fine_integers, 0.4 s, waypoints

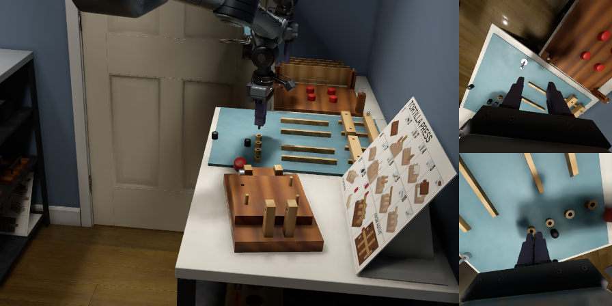R 399 75 79, 1 0 -100, -7 -100 0, 7. L 399 330 201, 0 0 -100, 82 57 0, 46. Base. Camera 684 -1498 759, -21 87 -45, 96 26 5
39902,7504,7893,-31372,1076,-91,657,39923,32951,20096,-14544,-27837,-4,4626,0,0,0

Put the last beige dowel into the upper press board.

41537,-7694,10658,-31316,1731,-26,0,39886,32893,20087,-14540,-27833,1,4626,7,-6,-1
